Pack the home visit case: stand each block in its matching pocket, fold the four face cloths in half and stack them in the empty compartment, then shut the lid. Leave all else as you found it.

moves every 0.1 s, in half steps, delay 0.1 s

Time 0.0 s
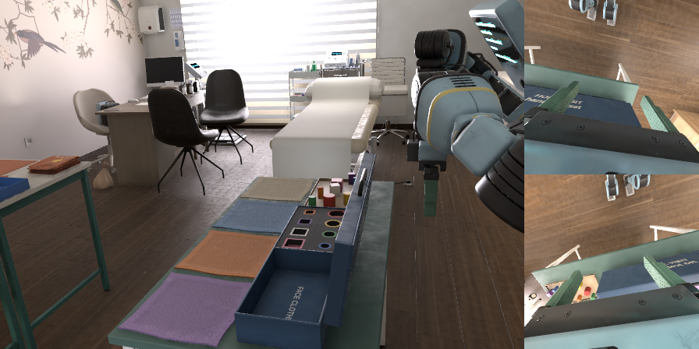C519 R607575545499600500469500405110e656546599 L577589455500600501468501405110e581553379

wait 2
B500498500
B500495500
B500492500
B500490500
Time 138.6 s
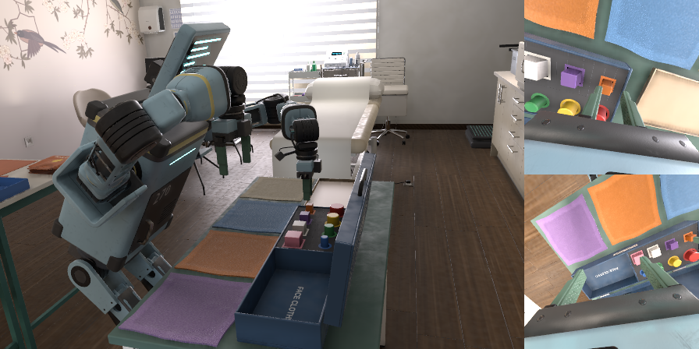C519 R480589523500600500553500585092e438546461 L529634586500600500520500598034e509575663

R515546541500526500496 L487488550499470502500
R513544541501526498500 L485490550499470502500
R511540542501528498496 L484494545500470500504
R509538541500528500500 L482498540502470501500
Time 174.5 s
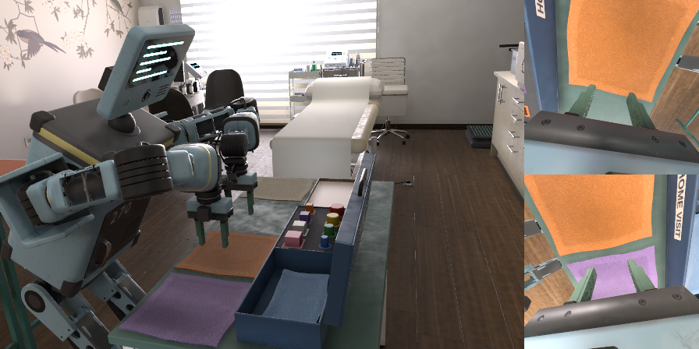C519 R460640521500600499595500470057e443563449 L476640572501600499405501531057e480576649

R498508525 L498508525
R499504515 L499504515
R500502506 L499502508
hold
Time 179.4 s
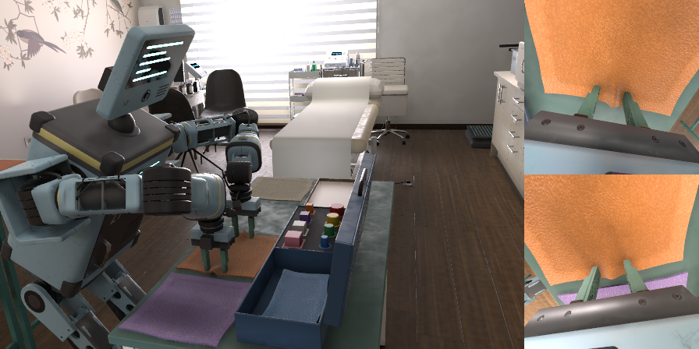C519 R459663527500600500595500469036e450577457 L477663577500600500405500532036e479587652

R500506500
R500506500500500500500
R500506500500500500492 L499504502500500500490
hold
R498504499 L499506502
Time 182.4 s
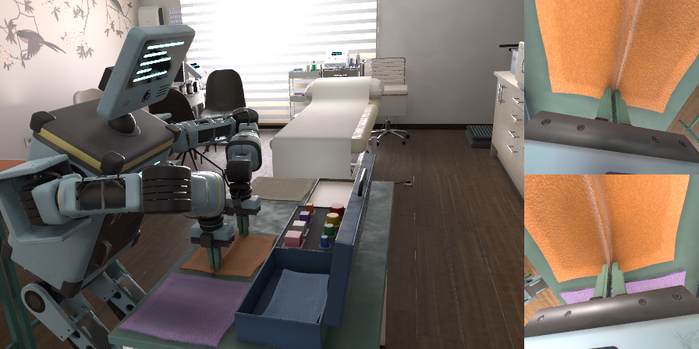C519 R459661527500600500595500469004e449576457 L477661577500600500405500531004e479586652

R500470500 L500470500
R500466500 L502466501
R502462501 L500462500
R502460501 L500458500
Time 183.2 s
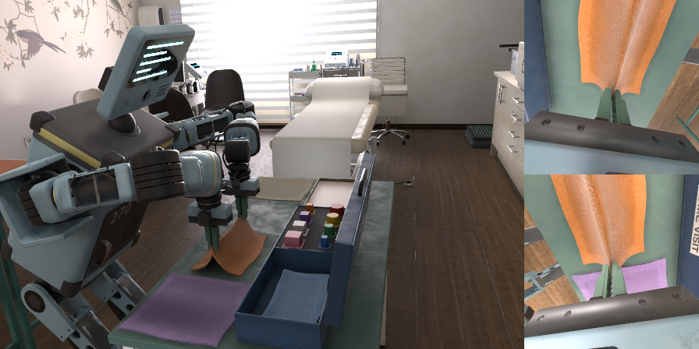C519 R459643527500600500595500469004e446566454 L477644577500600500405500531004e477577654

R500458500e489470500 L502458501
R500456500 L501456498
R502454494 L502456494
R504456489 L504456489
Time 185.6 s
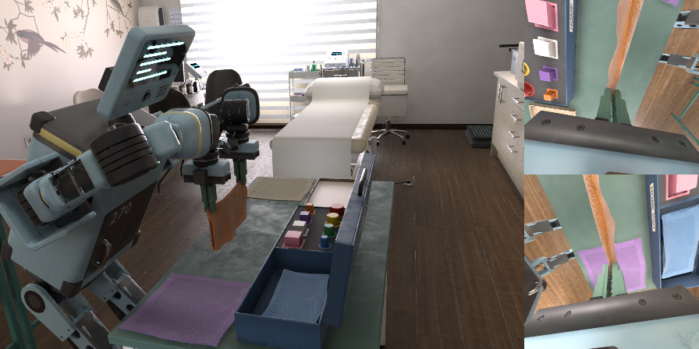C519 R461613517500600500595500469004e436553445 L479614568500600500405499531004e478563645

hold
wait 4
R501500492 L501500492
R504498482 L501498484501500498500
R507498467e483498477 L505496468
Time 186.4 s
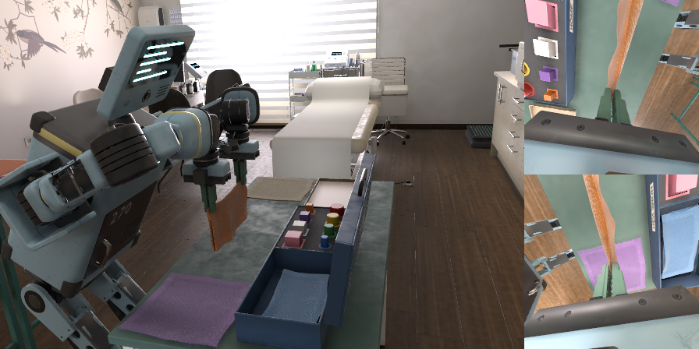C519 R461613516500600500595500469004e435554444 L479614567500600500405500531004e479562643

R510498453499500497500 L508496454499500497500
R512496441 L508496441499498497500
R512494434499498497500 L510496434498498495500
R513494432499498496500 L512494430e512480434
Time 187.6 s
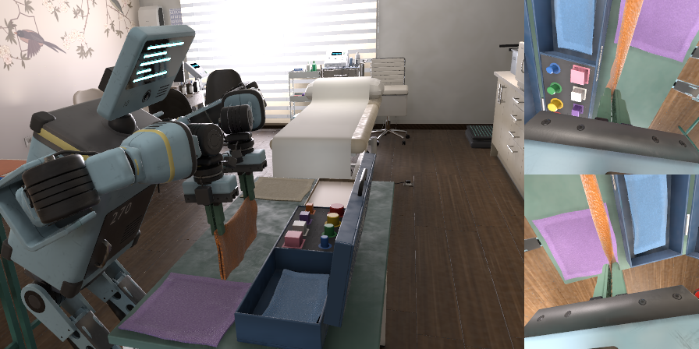C519 R471611475509600497595491470004e413561420 L487611525509600498405509530004e486557602

R532500450498500495500e486510487 L532500450498500493500
R542500459498500493500e497504497 L541500461496500492500
R547502470498500493500 L548500470496500494500
R551500475496500492500 L553500476496500494500
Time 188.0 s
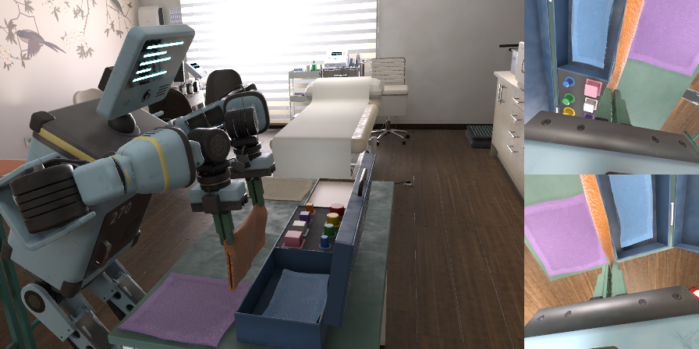C519 R479611465512599496595487470004e413562418 L495612515513599496405514529004e485559594

R554500479496500492500 L554500479498500493500
R553502480498500493500 L552502480498500493500
R552504480498500493500 L553504480498500493500
R551508482496500492500 L551508482498500493500
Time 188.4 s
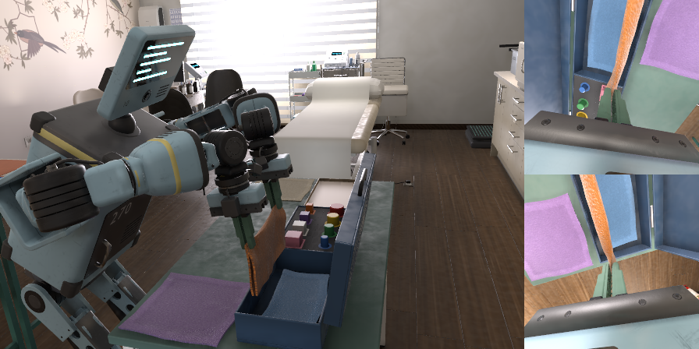C519 R490612460517598495594483471004e418564421 L507612510517598495406518529004e485561589

R548512483 L548512485498500493500
R545518486498500495500 L543518485498500493500
R543522487498500493500 L543520487498500495500
R541524487 L541522487498500495500
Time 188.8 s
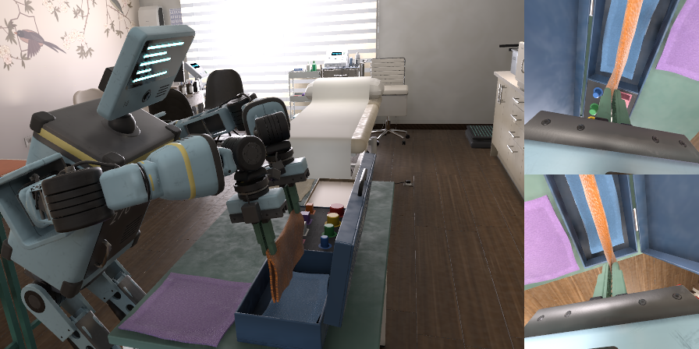C519 R501615457520598493593479471004e423566424 L517615507521598494407522529004e485565584

R538524488499500496500e519506513 L540524489498500495500
R537526490498500495500 L538524488
R536524489498500495500 L534526488499500496500
R531526490 L531526490
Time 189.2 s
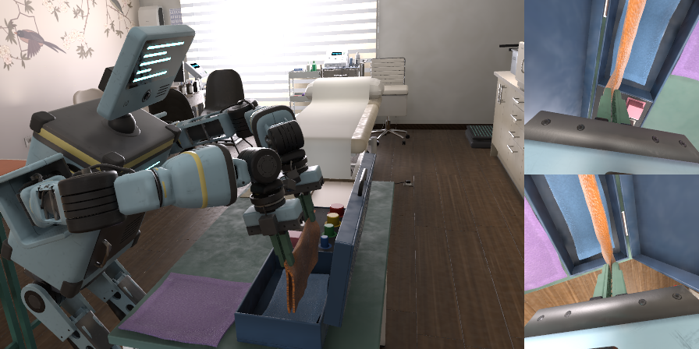C519 R509620454523597492593476471004e427569427 L526621504523597493407524529004e485569580

R529528491 L529528491499500497500
R526528492 L526528492
R522530493 L522528493
R517526495 L517528495
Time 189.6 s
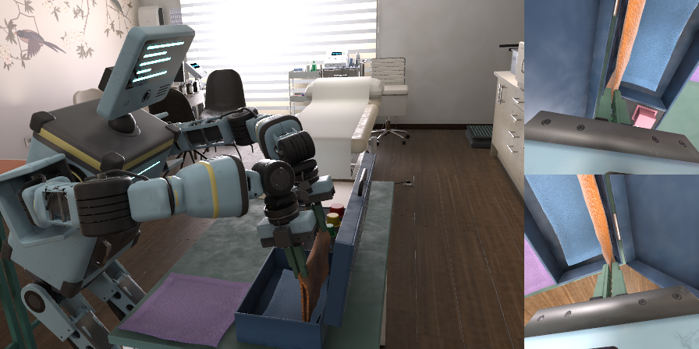C519 R516627452523597492593476471004e431572430 L532627503524597493408525529004e484574576

R510526497 L511524498
R502522501 L502522501
R495518502501500498500 L493518502
R486516504 L486516504
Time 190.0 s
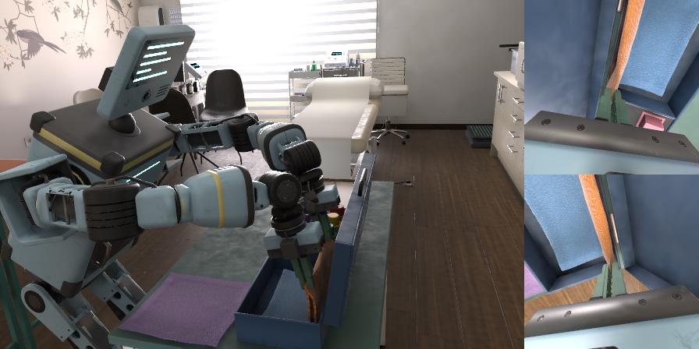C519 R517632452524597492592475471004e432575430 L533632502525597493408526528004e485577575

R482516504 L481516506
R479516505 L478516507
R478516507 L478516507499500502500e505492517
R477516507501500503500 L478516507e505492510
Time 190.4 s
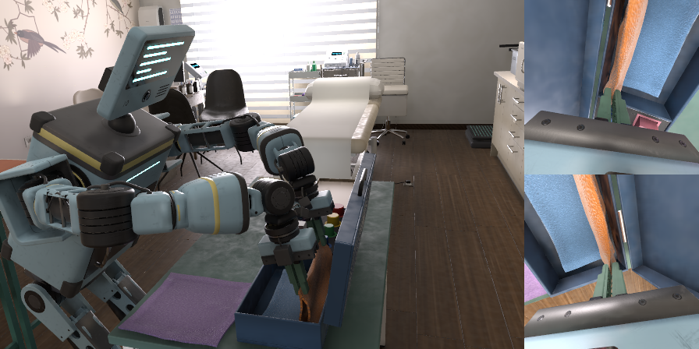C519 R513636453524597492592475471004e429576427 L529636503525597493408526529004e486576579

R477516507 L478516507501500503500e505502510
R477516507 L477518507
R477516507 L477518507
R478516507501500503500 L478516507499500502500
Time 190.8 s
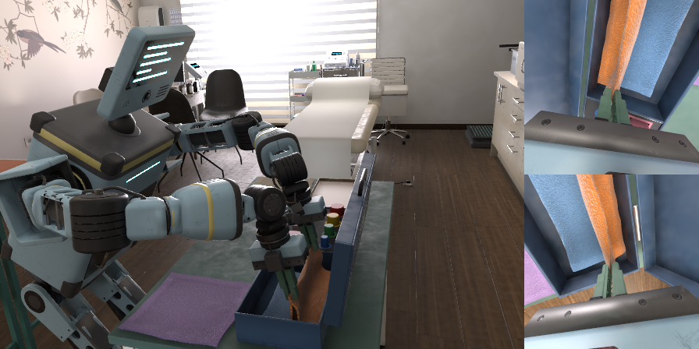C519 R508639454523597493593476471004e426577424 L524640505523597493407524529004e487577582

R478520507 L478520509501500503500
R478522507 L478520507501500503500
R477522507499500502500 L478520507501500503500
R477520505501500503500 L478520507501500503500
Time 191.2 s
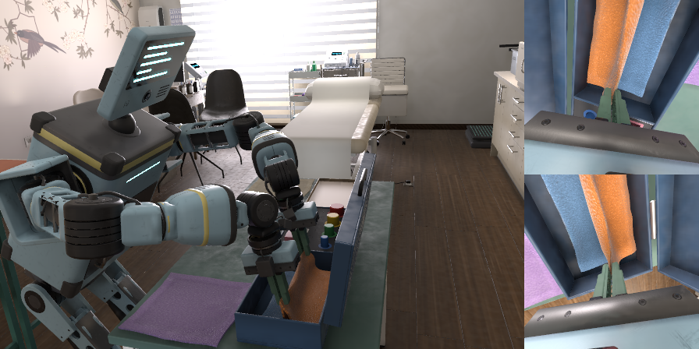C519 R503644456521598493593478471004e425579422 L519644506521597493407522529004e488578584

R479520505501500503500e490500492 L478520507501500503500
R481520506 L479520505
R481518506501500503500 L481520506501500503500
R479520505 L481520506
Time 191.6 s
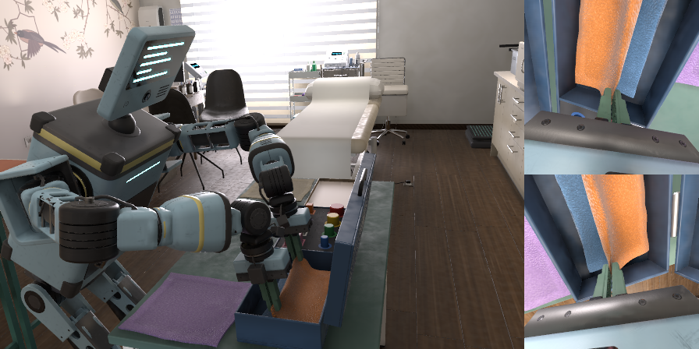C519 R498648457520598494593480471004e423580421 L514648508520598494407521529004e488579586

R482518504501500503500 L483520507501500503500
R483518505 L483518507
R483520507499500502500 L483518505501500503500
R483518505499500502500 L485518505
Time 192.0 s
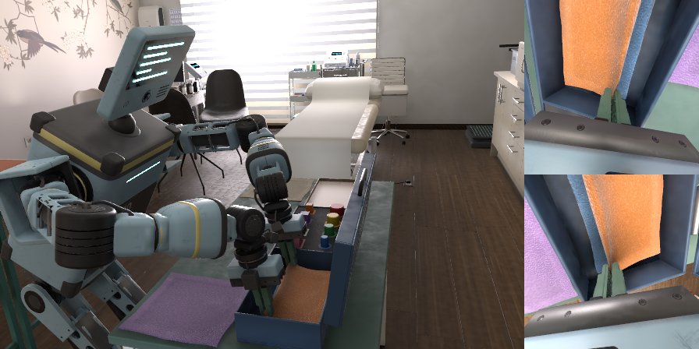C519 R494652458518598495594481471004e422581420 L511653509518598495406519529004e489581586

R486514504501498503500 L486516504499500502500
R490510503 L490510503499500502500
R495506502 L495506502501500503500
hold
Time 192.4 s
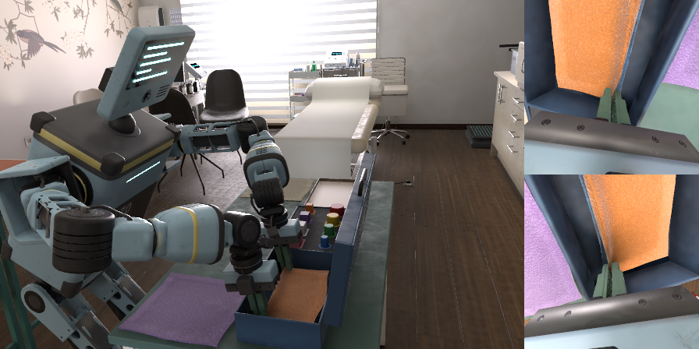C519 R492655459517598495594482471004e421582419 L508656510517598495406518529004e489582587

R498502499499500502500
hold
R500500500
hold
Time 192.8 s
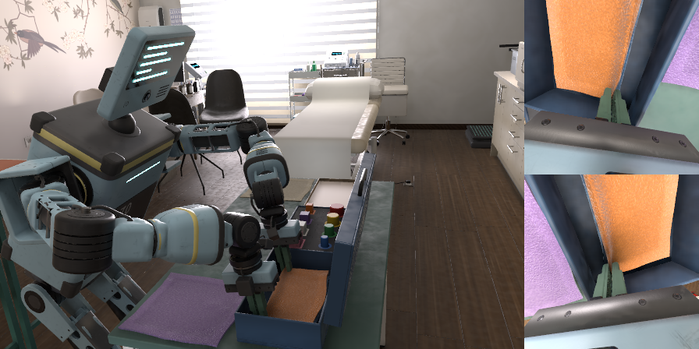C519 R492655459516599495594483471004e422582419 L508656510517598495406517529004e489582587

hold
R500500500500500500508 L500500500500500500508
hold
R500498500500500500510 L497498501500500500510
R500498500500500500504 L497498501500500500504
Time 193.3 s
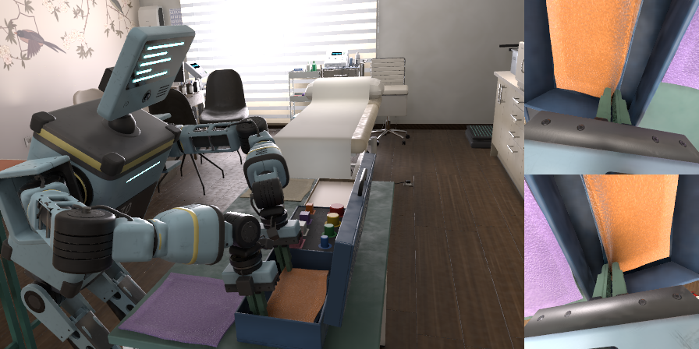C519 R492655459516599495594483471012e422582420 L508656510517598495406518529012e489582587

R500496500500500500497 L500498500500498500497
R500496500500500500504 L500498500
R500494500501500498506 L498494499500500500504
R500492500 L498490499
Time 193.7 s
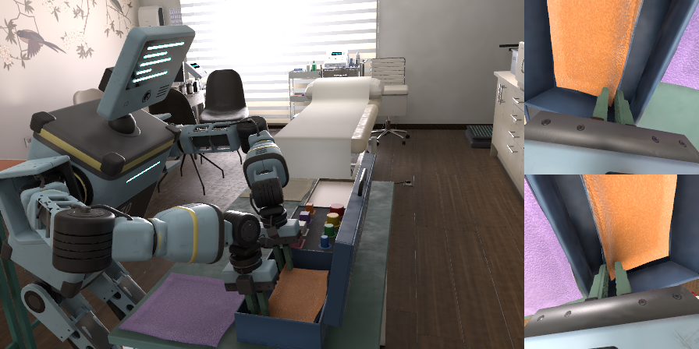C519 R492654459517598495594482471017e421582419 L508655510517598495406518529017e489582587

R500488500 L498488499
R497484501 L497484501
R497480501 L497480501
R495478502501500503500 L496478501499500502500
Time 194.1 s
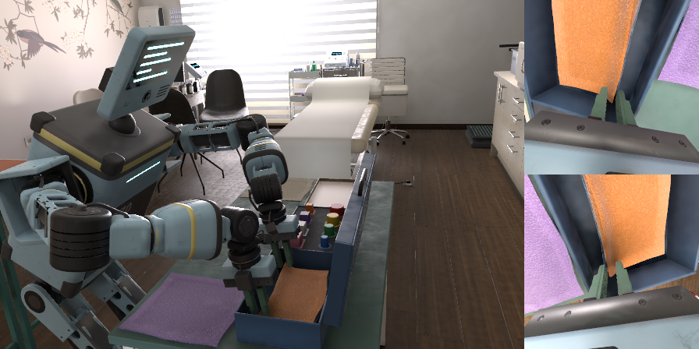C519 R491651459517598495594482471017e420581419 L507651510517598495406518529017e489580588

R493474502 L495476502
R493470502 L492472504
R490468503501500503500 L490468503501500503500
R489466502e494478500 L489464502e500492500
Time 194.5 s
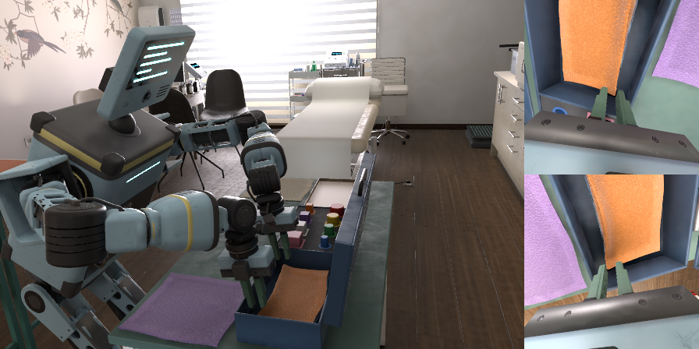C519 R489645460516599496594484471017e419578418 L505645511515599495406516529017e489577589

R484464503501500504503 L483464505501500503503e499476504
R473466503501500504500e496488501 L473468505501500504500e496468505
R456472504502500505507e475488487 L458472504502500505505
R439478504502500505500 L441478505502500507500
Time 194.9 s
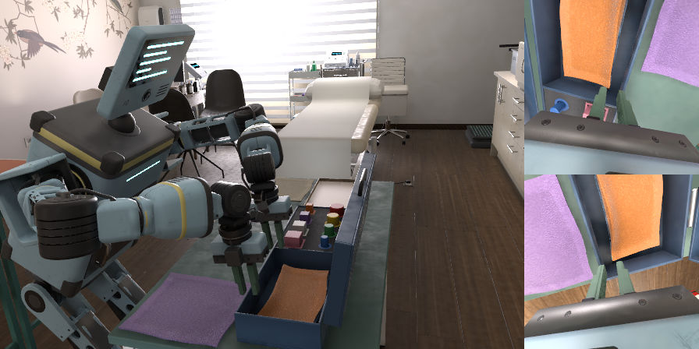C519 R483637461512599497595487471026e415574417 L499638512513599496405513529025e488571590

R428484505502500507507 L428484505502500507508
R424490505502500507500 L425490503502500505500
R425496503502500507511 L423496501502500507510
R423500501502500507500 L423502501504500508500
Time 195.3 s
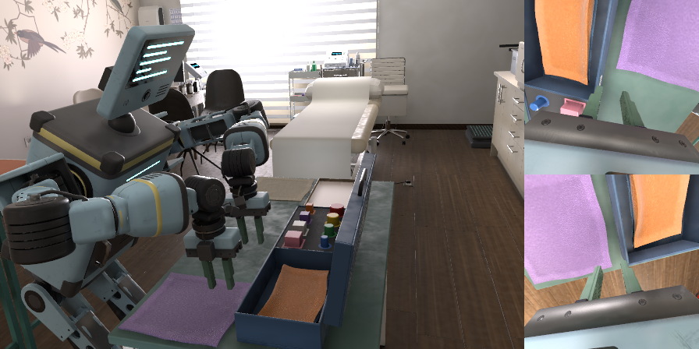C519 R467635462508600498595492471044e405574411 L483635512508600497405508529043e488569590

R424504499504500508510 L424504499504500508511
R425508497504502508500e449504482 L424506499502500507500
R429510498502502507504 L429510498502500507504e494496481
R436512501502500507500 L439514500
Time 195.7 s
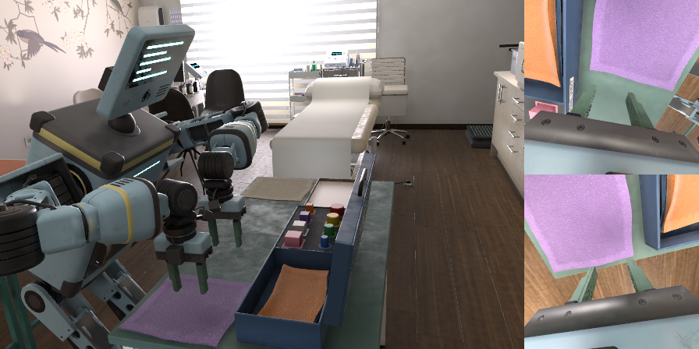C519 R450636461503600500595497470058e394575407 L466637512503600499404503529058e486569586

R447518501 L449518501501502504500
R458522500501502504500 L455522501
R468518501 L468518501501502503500
R477512500 L478512501
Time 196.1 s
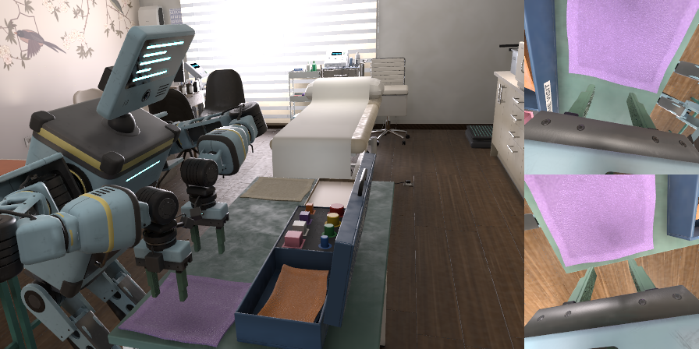C519 R440640461501600500595500469058e388578405 L456641512501600500405501530058e486570582

R487506500 L487506500
hold
R500502500500502500500
hold
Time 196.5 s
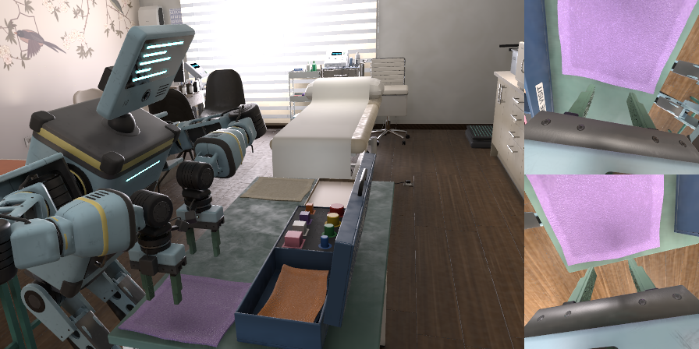C519 R439641461501600500595500469058e386579405 L455642512501600500405501531058e486571581

R500500500
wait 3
R500506500 L500506500
R500514500 L502514501
R500526500 L503526499
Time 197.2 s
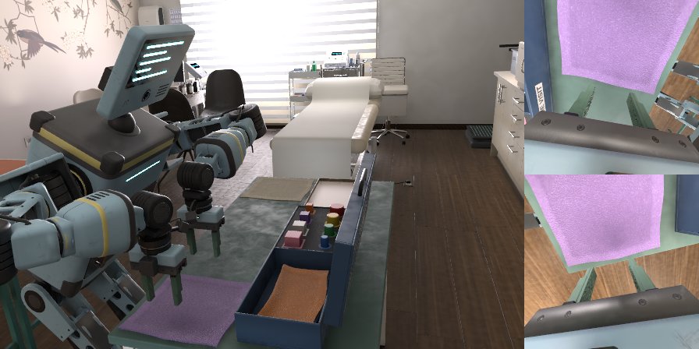C519 R439643461500600500595500468058e387579405 L455643512501600500405501531058e486571581

R501536498 L503536497499500502500
R499544497499498502500 L501544496
R499546497 L503548499
R499546497 L503546499
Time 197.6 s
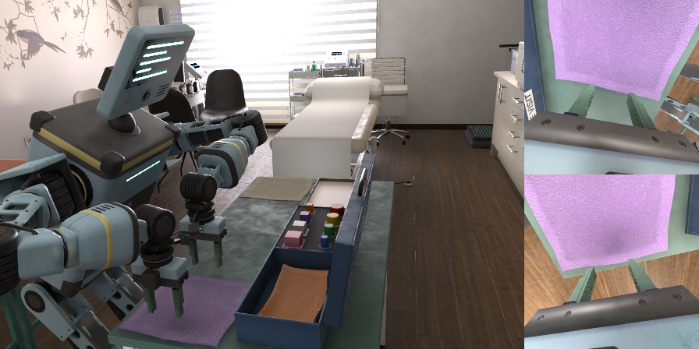C519 R439652461499600500595500469058e388583405 L455653512500600500405500531058e486577580

R500542500e508510501 L503540499500502500500
R499534502e506506500 L501532498e499514491
R500524500e500506500 L500526500500500500500e499510491
R498516499 L500516500e499504497
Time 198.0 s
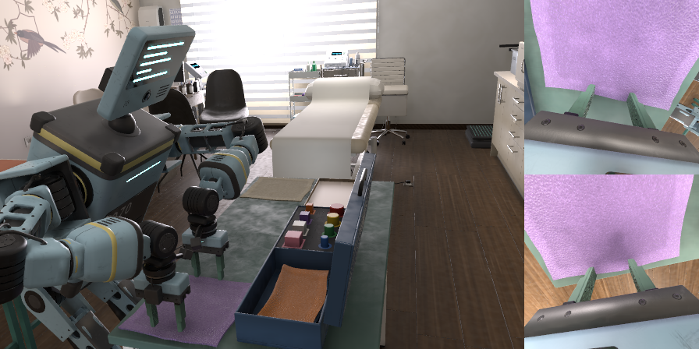C519 R439660461500600500595500469058e389585405 L456660511500600500405500531058e486581578

R500510500 L500510500e500502500
Le500502500
L500502500
hold
